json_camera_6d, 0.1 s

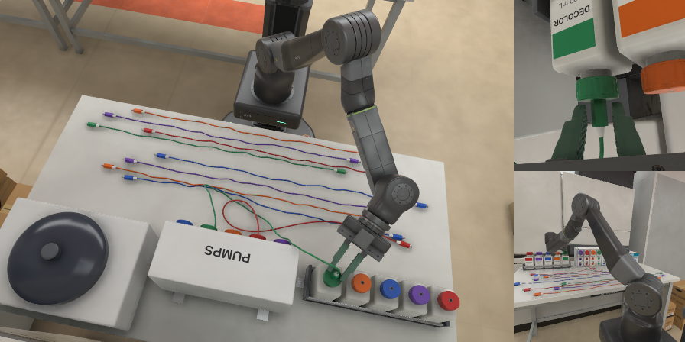R 186 229 812, -58 82 6, 78 57 -25, 24. Base. Camera 972, 6 -46 -89
{"arm": {"position": [0.186, 0.229, 0.812], "rotation": [0.242, 0.095, 0.966, 0.781, 0.571, -0.252], "gripper": 0.024}, "base": [0.000, 0.000, 0.000]}

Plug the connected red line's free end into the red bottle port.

{"arm": {"position": [0.190, 0.222, 0.813], "rotation": [0.242, 0.095, 0.966, 0.781, 0.571, -0.252], "gripper": 0.024}, "base": [0.000, 0.000, 0.000]}
